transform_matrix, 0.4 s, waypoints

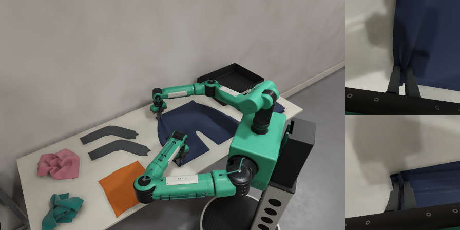R 752 -233 866, 0 0 -100, -50 -87 0, 7. L 441 76 864, 1 0 -100, -50 -87 0, 10. Base. Camera 28 908 2039, 36 -67 -65, -89 -45 -3
right matrix: 0.866 -0.501 0.000 0.752 -0.501 -0.866 -0.003 -0.233 0.002 0.002 -1.000 0.866; gripper: 0.007
left matrix: 0.867 -0.499 0.012 0.441 -0.499 -0.867 -0.005 0.076 0.013 -0.002 -1.000 0.864; gripper: 0.010
base: 0.000 0.000 0.000

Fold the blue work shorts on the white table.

right matrix: 0.865 -0.502 0.000 0.750 -0.502 -0.865 -0.004 -0.238 0.002 0.004 -1.000 0.863
left matrix: 0.867 -0.499 0.010 0.440 -0.499 -0.867 -0.002 0.073 0.009 -0.003 -1.000 0.862; gripper: 0.005
